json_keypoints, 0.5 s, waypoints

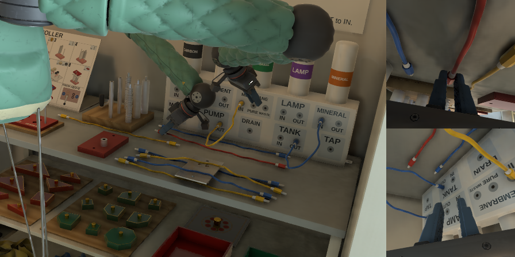R 858 -39 1046, 64 -5 -76, 7 100 0, 22. L 678 216 865, -35 54 -77, -83 -55 -1, 12. Base. Camera -172 -1197 1535, 53 77 -37, 84 -53 9
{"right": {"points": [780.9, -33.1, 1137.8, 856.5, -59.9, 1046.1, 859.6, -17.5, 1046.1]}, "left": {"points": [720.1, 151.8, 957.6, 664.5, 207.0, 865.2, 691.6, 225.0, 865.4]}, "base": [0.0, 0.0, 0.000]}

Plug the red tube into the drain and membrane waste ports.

{"right": {"points": [769.5, -19.8, 1134.4, 843.5, -51.0, 1042.7, 848.9, -8.8, 1042.7]}, "left": {"points": [622.7, 164.5, 1000.6, 563.8, 215.7, 908.8, 578.8, 229.0, 908.9]}}
